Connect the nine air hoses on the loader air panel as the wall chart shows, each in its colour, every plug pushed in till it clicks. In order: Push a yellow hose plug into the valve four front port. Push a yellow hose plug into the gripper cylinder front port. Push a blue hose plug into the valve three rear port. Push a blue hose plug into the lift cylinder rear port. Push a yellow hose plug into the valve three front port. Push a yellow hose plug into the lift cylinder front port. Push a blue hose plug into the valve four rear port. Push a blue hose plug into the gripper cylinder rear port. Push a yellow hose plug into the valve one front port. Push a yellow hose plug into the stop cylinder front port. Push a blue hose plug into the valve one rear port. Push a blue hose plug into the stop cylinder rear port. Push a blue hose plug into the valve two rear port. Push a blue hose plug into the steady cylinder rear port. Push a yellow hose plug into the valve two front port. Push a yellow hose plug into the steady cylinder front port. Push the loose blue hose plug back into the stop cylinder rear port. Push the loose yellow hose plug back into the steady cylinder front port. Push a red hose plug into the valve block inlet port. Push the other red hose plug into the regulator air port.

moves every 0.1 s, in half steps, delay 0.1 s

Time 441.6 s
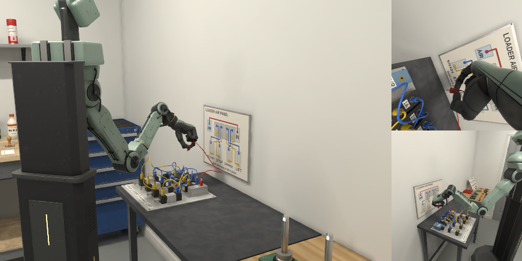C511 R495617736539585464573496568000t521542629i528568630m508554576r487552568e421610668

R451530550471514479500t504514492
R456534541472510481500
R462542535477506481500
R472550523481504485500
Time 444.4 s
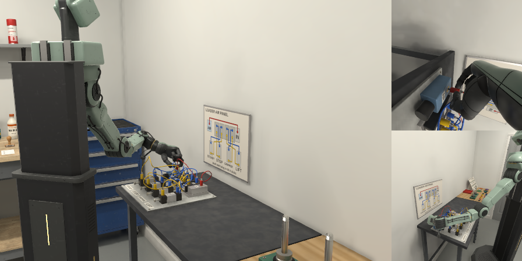C511 R481645747550555433580502560000t523543628i526569631m508554576r487552568e411600682

R498510496t503519490
R498514496i504480488
R500522496
R499528494
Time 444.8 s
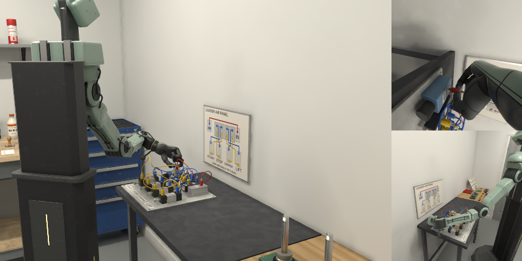C511 R481646747550555433580501560000t522543628i525569631m508554576r487552568e411600682

R497528495
hold
R499512494
R499506494
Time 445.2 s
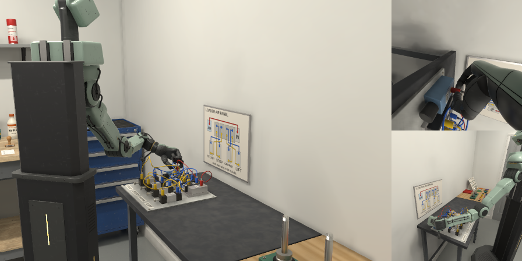C511 R481647747550555433580501560000t521543628i525569630m508554576r487552568e411601682

R499504494
hold
hold
R500500500500500500500
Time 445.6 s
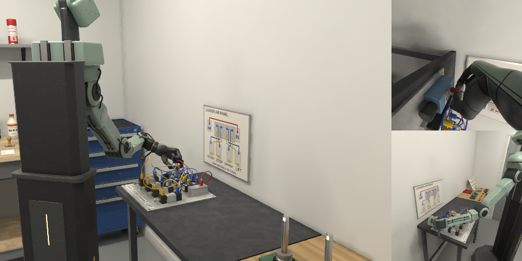C511 R481647747550555433580501560000t522543628i525569630m508554576r487552568e411601682

hold
hold
hold
R500500500
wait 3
Rt502516491i503483490
R499502498t501507497i501492497
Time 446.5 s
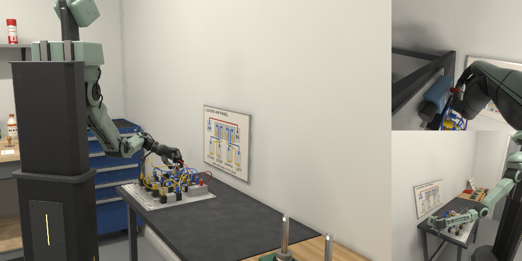C511 R481647747550555433580501560000t522543628i525569630m508554576r487552568e411601682

R497504495498500501500t500499500i501500500
hold
R498506496t500499500i500500499
Ri500500499
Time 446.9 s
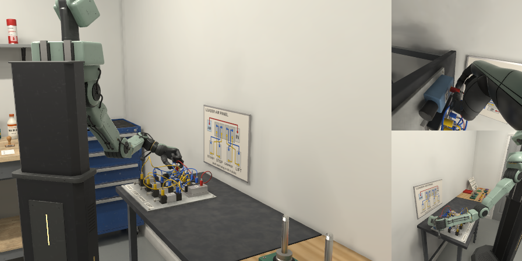C511 R481647746550555433580502560002t522541628i525571631m508554576r487552568e411601681

Rt500498500i499501500
Rt500494500i499506500m500499503r500499502
Rt500490502i498509500m500499507r500497507
Rt500494500m500500507r500497508
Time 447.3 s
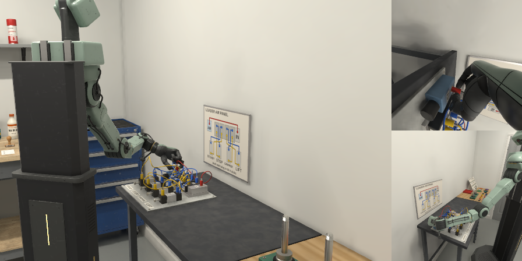C511 R481648746549555433580502560010t522536629i524576631m508553579r487551570e411601681

Rt500498500i499503500m499500507r500498508
Ri500499500m499500507r500499505
Rt500501500r500500504
Rr500500502
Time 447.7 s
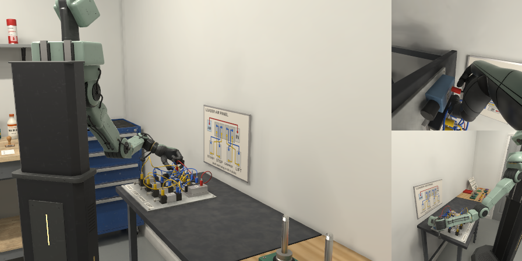C511 R481648746549555433580502560013t522534629i523579631m508553588r487548578e411601681

hold
R498496501m500500501
R497494504
R494488510
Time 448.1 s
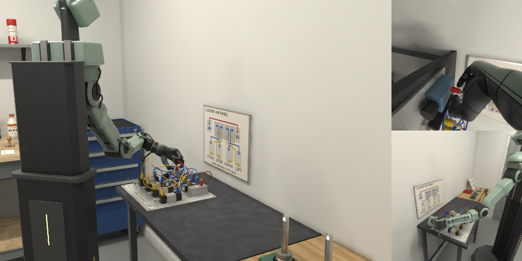C511 R481647747549555433580502560012t522534629i523579631m508552589r487549579e411601682

R489480514
R487468518
R486456516502500499500
R490438512
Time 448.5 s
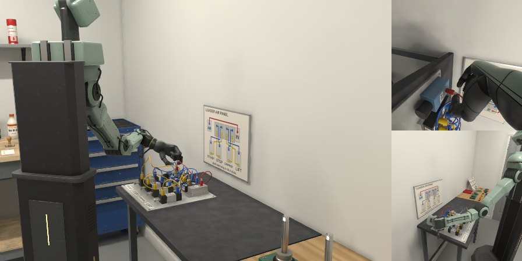C511 R478640750550555433580501560012t522534629i523579631m508552589r487549579e410599684

R495426507
R496418505502500499500
R493412499
R483410497508502498500
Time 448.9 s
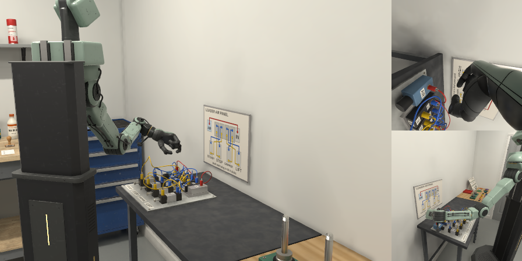C511 R476622751550556434579500561012t522534629i523579631m508552589r487549579e409598685

R470408499515502499500
R459414499521502501500
R454420499522502500500
R462440497520502499500
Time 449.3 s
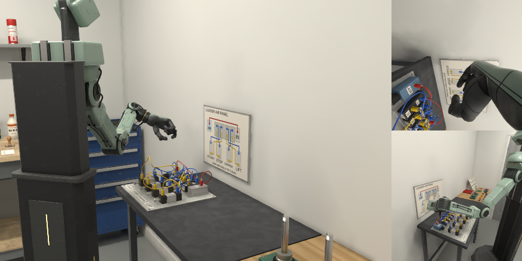C511 R468603751550566444580491559012t522534629i523579631m508552589r487549579e406599685

R475462499513502500500
R487482500
R496494502
R500500500500500500500
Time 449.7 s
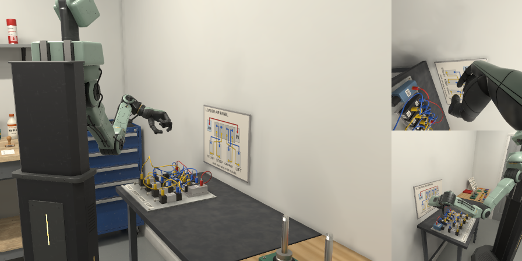C511 R464598751549569447580487558012t522534629i523579631m508552589r487549579e404598685

hold
hold
hold
hold
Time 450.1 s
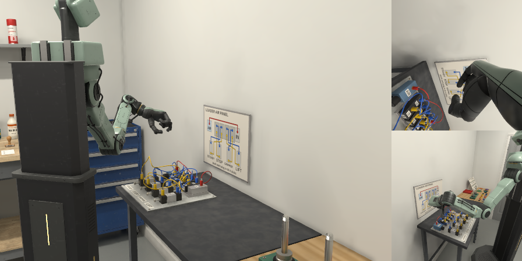C511 R464598751549569448580487558012t522534629i523579631m508552589r487549579e404599685

hold
hold
hold
hold
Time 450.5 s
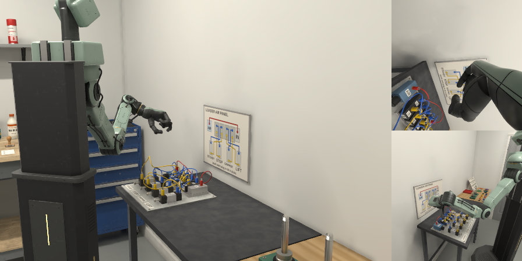C511 R464598751549569448580487558012t522534629i523579631m508552589r487549579e404598685

hold
hold
hold
hold
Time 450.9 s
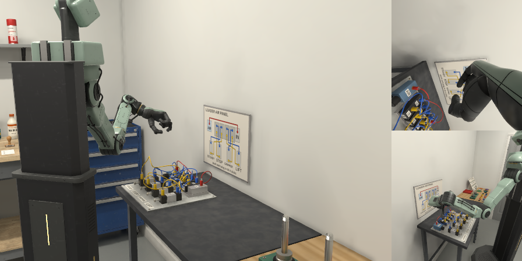C511 R464598751549569448580487558012t522534629i523579631m508552589r487549579e404598685

done
